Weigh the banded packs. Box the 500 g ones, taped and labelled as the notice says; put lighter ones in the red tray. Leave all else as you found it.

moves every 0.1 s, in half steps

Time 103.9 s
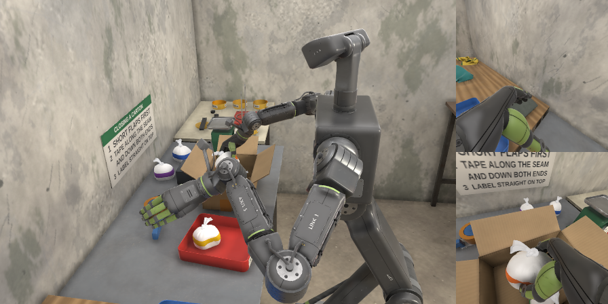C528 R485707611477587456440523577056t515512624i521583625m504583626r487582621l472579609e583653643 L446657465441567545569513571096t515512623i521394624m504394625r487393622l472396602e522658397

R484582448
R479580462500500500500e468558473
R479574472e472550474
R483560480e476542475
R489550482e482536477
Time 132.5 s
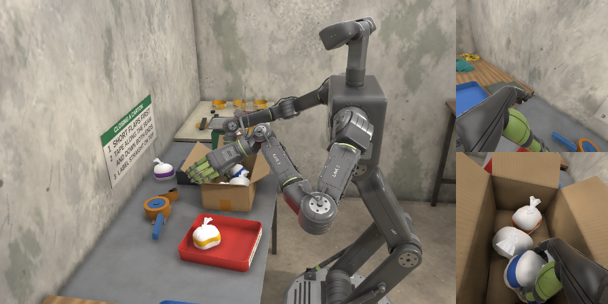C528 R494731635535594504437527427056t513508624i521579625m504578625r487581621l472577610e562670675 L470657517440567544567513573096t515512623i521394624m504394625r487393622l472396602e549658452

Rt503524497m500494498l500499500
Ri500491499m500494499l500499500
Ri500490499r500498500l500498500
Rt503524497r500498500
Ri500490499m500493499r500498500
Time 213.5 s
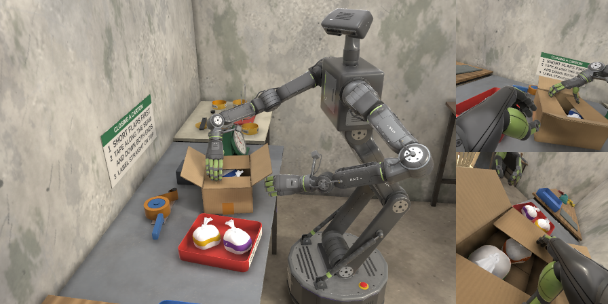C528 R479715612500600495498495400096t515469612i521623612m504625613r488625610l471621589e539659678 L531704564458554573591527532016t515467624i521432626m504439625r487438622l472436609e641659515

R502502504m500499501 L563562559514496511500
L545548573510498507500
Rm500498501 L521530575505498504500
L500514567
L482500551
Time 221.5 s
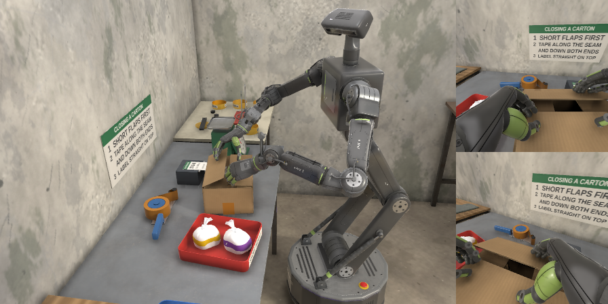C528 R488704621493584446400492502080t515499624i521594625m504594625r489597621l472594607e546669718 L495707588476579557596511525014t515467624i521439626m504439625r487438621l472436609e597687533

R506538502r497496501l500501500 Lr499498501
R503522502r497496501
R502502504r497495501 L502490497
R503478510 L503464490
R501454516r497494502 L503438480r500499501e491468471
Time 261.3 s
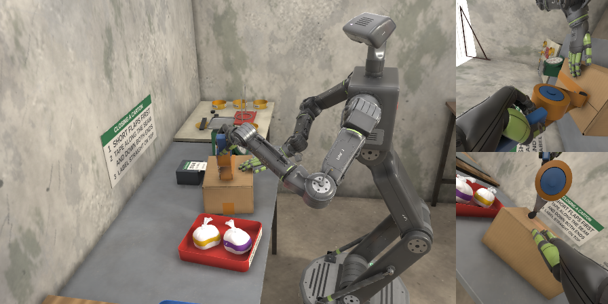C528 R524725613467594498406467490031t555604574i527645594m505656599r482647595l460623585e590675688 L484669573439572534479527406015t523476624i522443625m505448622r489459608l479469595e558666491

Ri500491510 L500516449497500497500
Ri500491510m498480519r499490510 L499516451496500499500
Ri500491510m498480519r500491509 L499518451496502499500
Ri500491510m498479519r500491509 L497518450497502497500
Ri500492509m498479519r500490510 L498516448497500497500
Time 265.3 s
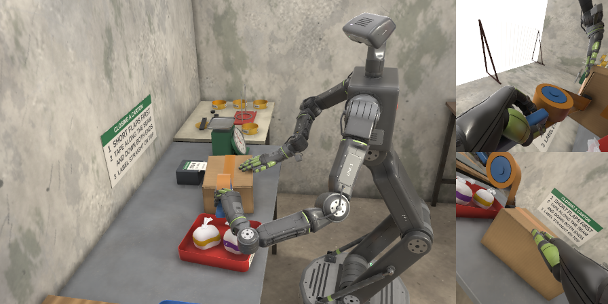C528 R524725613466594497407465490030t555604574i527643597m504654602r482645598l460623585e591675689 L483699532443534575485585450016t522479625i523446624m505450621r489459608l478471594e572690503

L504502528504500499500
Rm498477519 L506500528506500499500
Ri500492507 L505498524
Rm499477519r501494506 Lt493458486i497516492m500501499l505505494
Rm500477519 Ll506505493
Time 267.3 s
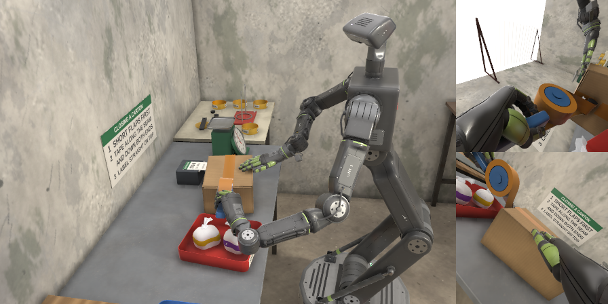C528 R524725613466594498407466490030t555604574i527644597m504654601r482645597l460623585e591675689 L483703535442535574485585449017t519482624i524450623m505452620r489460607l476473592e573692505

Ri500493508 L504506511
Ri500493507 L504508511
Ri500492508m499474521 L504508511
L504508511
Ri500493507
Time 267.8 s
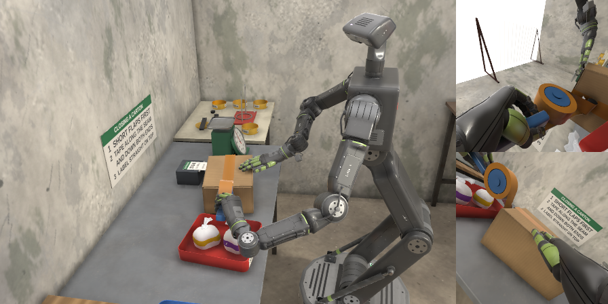C528 R524725613466594497407466490030t555604574i527644597m504654601r482645597l460623585e591675689 L483706534442534574485585449017t519482624i524450623m505452620r489460607l476473592e572692506

Ri500492507 L504500511
hold
Ri500492508
Ri500491509
Ri500492508m499473521 L506490501506498493500
Ri500491509 L509480488503494486500
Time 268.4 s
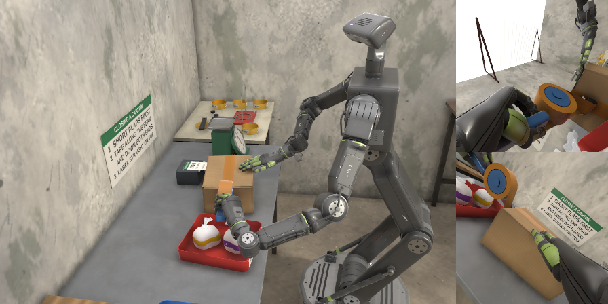C528 R524725613466594498407465490030t555604574i527643597m504654601r482645597l460623585e591675689 L483706534442536573487585449017t520482624i524449624m505451620r489459607l476473592e573692505

L516458475497494487500
L524438469489498493500
L528426470486500499500
L527426473485500501500e530470450
Ri499491509m498474521 L527424480485500501500
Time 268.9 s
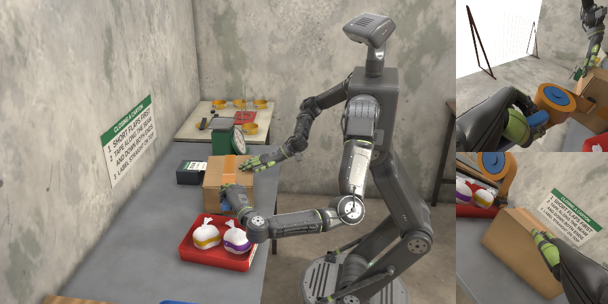C528 R524725613465594498407465490029t555604574i527643597m505653602r483645598l460623585e591675689 L488692526443547567494579439017t520481624i524449624m505451620r489459607l477473592e582688494

L528424484485500501500
R519514509 L527424492487500501500
R523490507i499492509e486478505 L525422500491500502500
R523464506e484470508 L525420506494502501500
R521444505i500495505m499477517r500501499e481466510 L527420506494502501500
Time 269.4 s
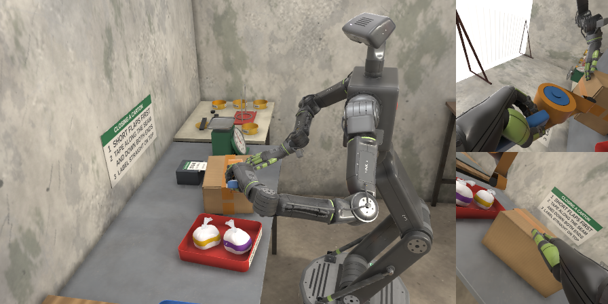C528 R526720613469595498405469490020t555604574i526636605m503643612r483640602l460623585e589672690 L494672524442555561493571430017t520481624i524449624m505451620r489459607l477473592e588679485

R518428504i500503497m500482512r500504496e481464510 L526426504494500501500
R514420501i501505495m500496502e480464508 L524434504496500501500
R513430499i500506494m501516489r500503497e483468504 L516456504498500501500
R511448498i500505494m501522484e485476501 L508482502500500500500
R506466499m501517486
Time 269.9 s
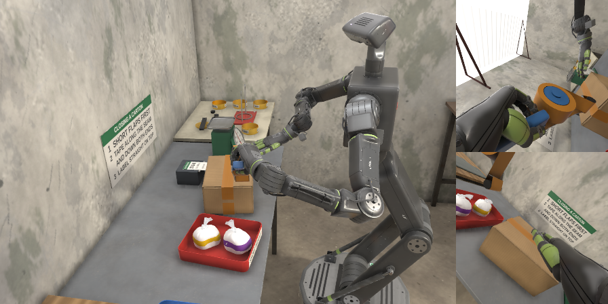C528 R530703613473596498404473491022t556604574i526641600m504641614r482645598l460623585e586664693 L498659524442557558493567426016t520481625i524448624m505451620r489459607l477473592e589674481

Rm501509491
Rm501507493
hold
Rm500503497
R499484504 L496500491503498497500
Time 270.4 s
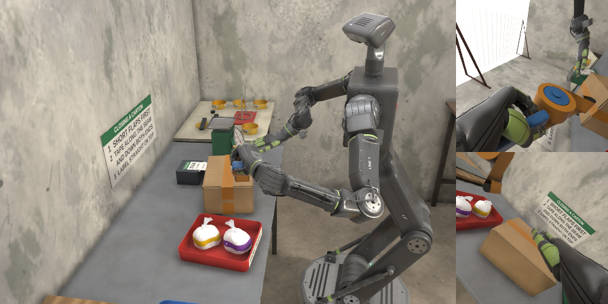C528 R530702613473596499404473491029t555604574i526643597m505653602r482645597l460623585e585663693 L498659524442557558493567426016t520481625i524448624m505451620r489459607l477473592e589674481

R496462509 L487508476506494493500
R490448518498504501500 L484510472511490486500
R486444525493508503500 L487508476516484477500
R481440535490514506500e502472519 L492504484519482474500e514494493
R479440538488518507500 L495504486519480474500
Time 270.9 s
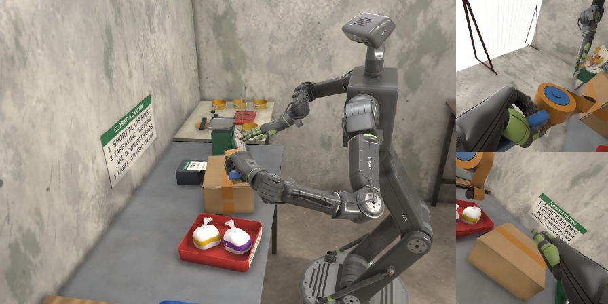C528 R527691617472596497404472495029t555604574i526643597m504654602r482645597l460623585e585658696 L494662518445560558509573432017t520481625i524448624m505451620r489459607l477473592e590674480

R477444538488520507500 L495502486519480472500
R477450538486522507500 L493502488519482472500
R479454538486522507500 L493502488519482474500
R483460539486522507500 L495504488519480474500
R486464542486522509500 L495502488521480474500
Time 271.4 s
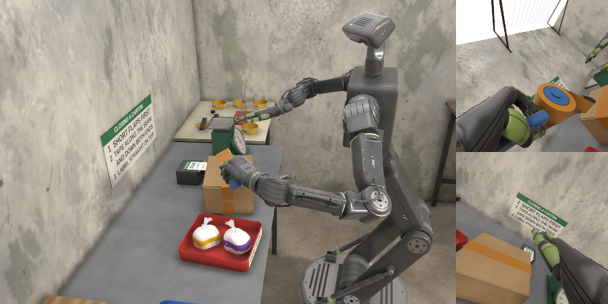C528 R520676628464593490408466520029t555604574i526643597m504654602r482645597l460623585e587655700 L492665514451565558542576451016t520481625i524448624m505451620r489459607l477473592e594672478

R488468542486522509500e511494515 L494502490521480474500
R489470545486522507500 L496502491519482472500
R489470545488522507500 L496502491519482472500
R490474549487522509500 L495502488519480474500e512472484
R492476552486522509500 L495502488519480474500
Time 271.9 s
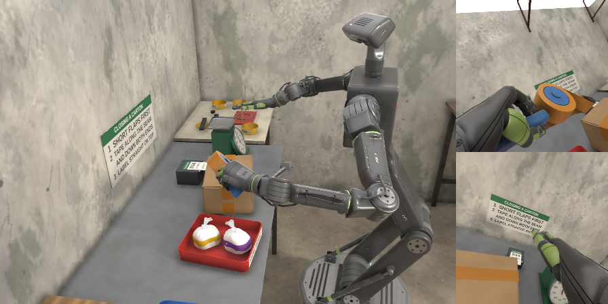C528 R516668640455588487417464543029t555604574i526643597m504654602r482645597l460623585e591654704 L490667511457567561568568473016t520481625i524448624m505451620r489459607l477473592e598667475

R495478554486522507500 L494500490519482474500
R497480555486522507500 L494502490521482474500
R499480557486522509500 L494502490521482474500
R502480560486522509500e524496520 L495502488519480472500
R503480564488522507500 L495502488519480472500
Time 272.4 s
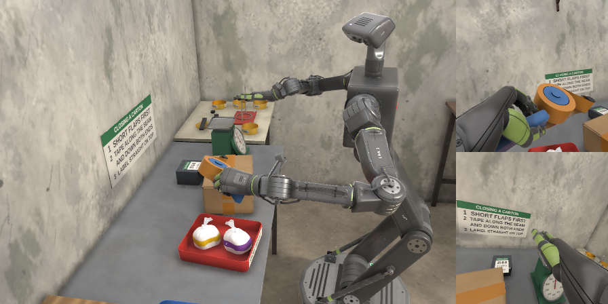C528 R514663654446583485431466564029t555604574i526643597m504654602r482645597l460623585e597654709 L487669508463566565586551497016t520481625i524448624m505451620r489459607l477473592e600658471

R504480569488520507500 L496504489519482474500e496474491
R508482572488520507500 L495504488519482474500e495488497
R511486575488518505500 L493504486519480474500e492494498
R513488573491512504500 L493504486521480474500e490496500
R514490569495508503500 L493504486521480474500e488496499
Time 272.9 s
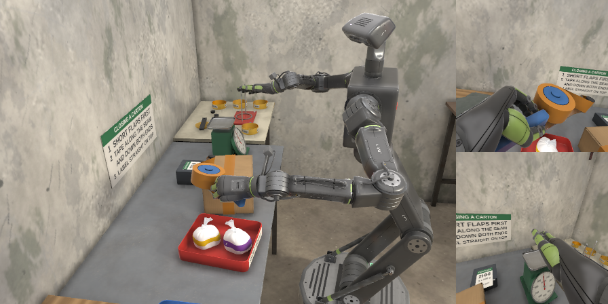C528 R515659673439578486444470577029t555604574i526643597m504654602r482645597l460623585e608653716 L485671504468564570595526520016t521481625i524448624m505451620r489459607l477473592e598654469

R514490561 L494502484518482476500e485498501
R511494556 L494504484516484477500e488494499
R506492551 L487502478512490484500
R503494546 L481504469508494494500
R501496531 L486500474
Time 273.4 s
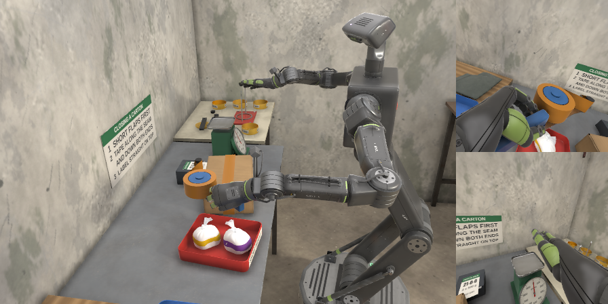C528 R516657688439578486445471578029t555604574i526643597m504654602r482645597l460623585e619650721 L481674498470561574594506533016t521480625i524448624m505451621r489459607l477473592e594652469

L496498489
hold
hold
hold
hold
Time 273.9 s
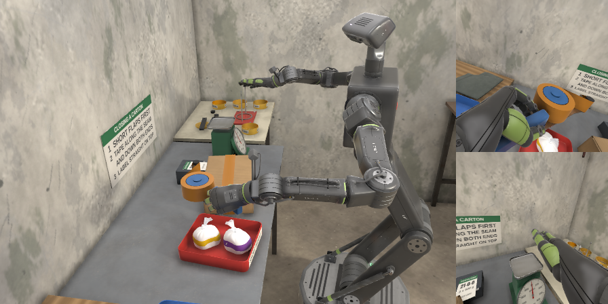C528 R516657689439578487445470578029t555604574i526643597m504654602r482645597l460623585e619650721 L480674497470561573594506534016t521480625i524448624m505451621r489459607l477473592e593652469

B500501498
B501505491
B502512479
B503520466
B505527453
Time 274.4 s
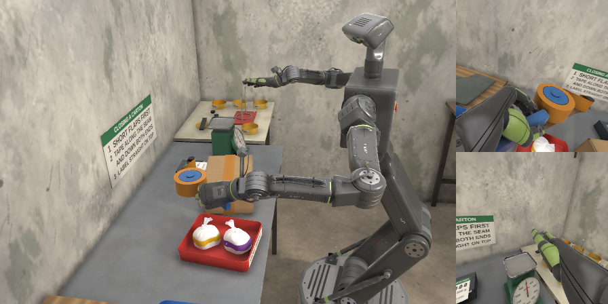C528 R520658693438578490450471582029t555604574i526643597m504654602r482645597l460623585e624650718 L473674503474561575596506528016t521480625i524448624m505451621r489459607l477473592e584652468

L499498494502500500500 B506533443
B507537435
B508541429
B510543425
B510543424
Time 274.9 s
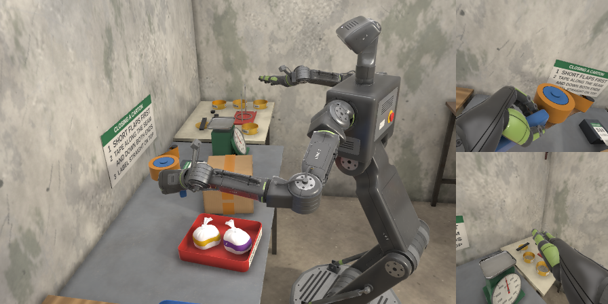C528 R535657699437578506472470591029t555604574i526643597m504654602r482645597l460623585e643650699 L443674526494561579600505504016t521480625i524448624m505451621r489459607l477473592e542652467

B509542425
L504494503 B508539430
B508536436
B507532444
B505526454
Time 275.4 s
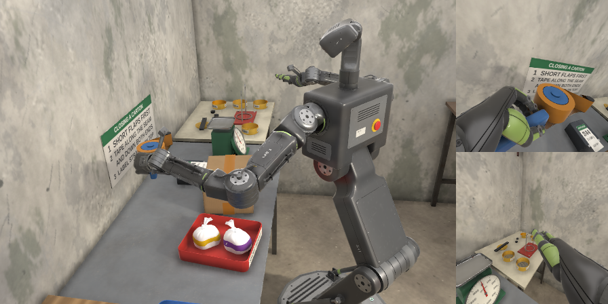C528 R554657704441578522497470596029t555604574i526643597m504654602r482645597l460623585e657650676 L419674562516561578597505476016t521480625i524448624m505451621r489459607l477473592e501652476

B503519466
B502512480
B501505492
hold
hold
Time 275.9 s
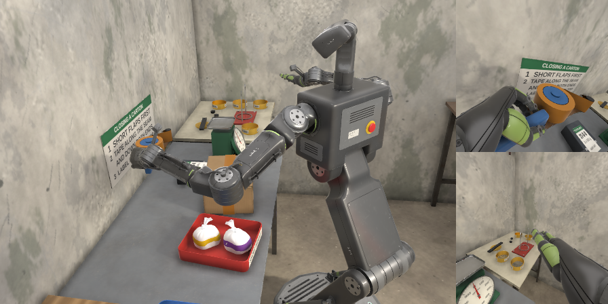C528 R558657704442578525502471596029t555604574i526643597m504654602r482645597l460623585e660650668 L416674570519561577596505472016t521480625i524448624m505451621r489459607l477473592e490652480

hold
hold
L498502496
L499524492
L499552487
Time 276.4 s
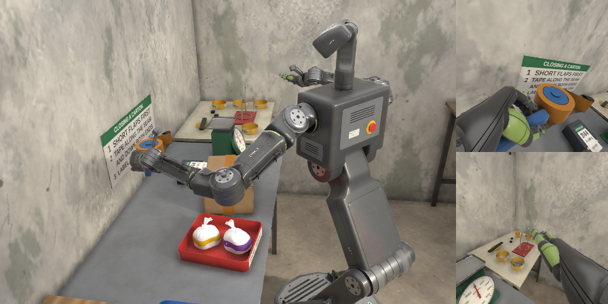C528 R557657704443578525502470596029t555604574i526643597m504654602r482645597l460623585e660650669 L415678568520561577596505472016t521480625i524448624m505451621r489459607l477473592e490653481

L498578486
L499592487
L496602486e507550521
L495604487
L496600484501502502500
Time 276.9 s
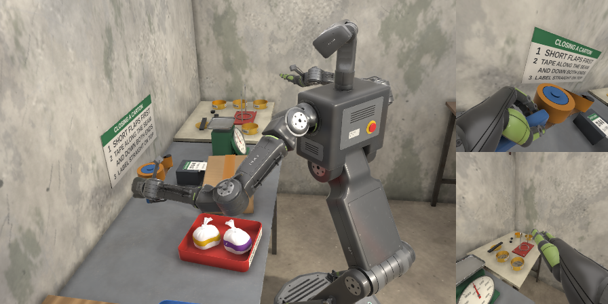C528 R558657704443578525502470596029t555604574i526643597m504654602r482645597l460623585e660650669 L413706565520561577596505471016t521480625i524448624m505451621r489459607l477473592e492665485

L498596486
L499584492
L501574497
L501562497
L503548497
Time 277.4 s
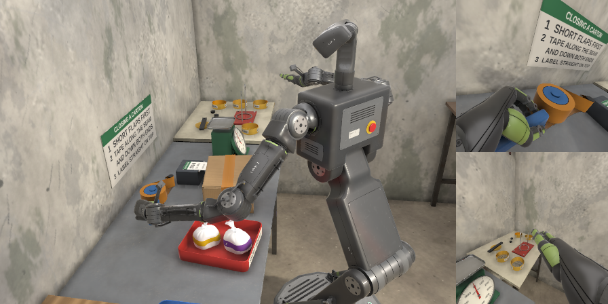C528 R558657704443578525502470596029t555604574i526643597m504654602r482645597l460623585e660650669 L413728564521561576595505470016t521480625i524448624m505451621r489459607l477473592e494680497

L504524498
hold
hold
hold
hold
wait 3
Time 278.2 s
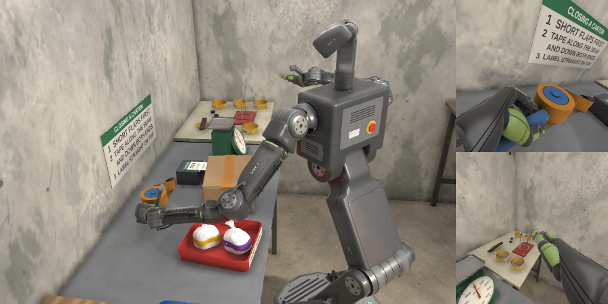C528 R558657704443578525502470596029t555604574i526643597m504654602r482645597l460623585e660650669 L413730564521561576595505470016t521480625i524448624m505451621r489459607l477473592e495681499

L502510499
L504528498
L504540498503500503500
L504540500504502505500
L504532500
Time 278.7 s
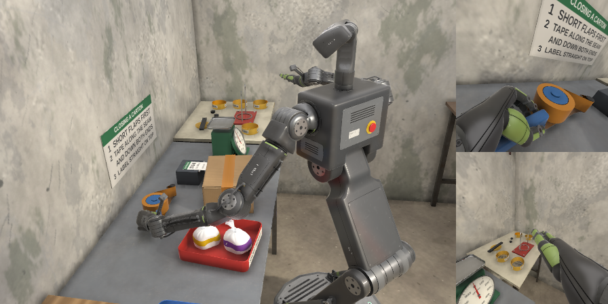C528 R558657704443578525502470596029t555604574i526643597m504654602r482645597l460623585e660650669 L413740564520561577595507469016t521480625i524448624m505451621r489459607l477473592e494685506

L504524498
L504518498
L504514498
L502506499
hold
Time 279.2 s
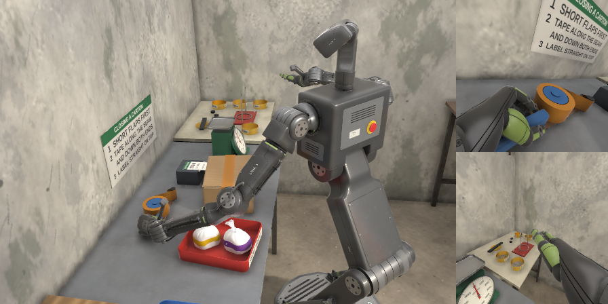C528 R558657704442578525502470596029t555604574i526643597m504654602r482645597l460623585e660650669 L413744564520560577595508469016t521480625i524447624m505451621r489459607l477473592e493686511

hold
hold
R502498499 L504504498498500501500t494468491i496513494r502505495l503503496
Lt497489499i499505499m500501500r501502498l501501499
Lt500501500i500499500m500499500r500499500l500499500
